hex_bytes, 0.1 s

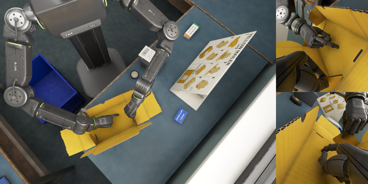R -155 1044 122, 10 99 5, 96 -11 24, 0, tips 27 66 79, 27 95 101, 4 34 53, -9 31 49, -19 31 45. L -21 988 139, 22 86 -46, 87 4 49, 0, tips 11 -32 104, 14 -41 105, 5 -38 53, -9 -36 47, -18 -35 43. Base. Camera 1045, 1 96 26, 100 -1 0

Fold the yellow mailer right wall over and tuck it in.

8058057B3800800800FFF8008008007ED7F18018008008008008008008008008008177FF815800800800FFF800800800800800800800800800800800800800800800800800800
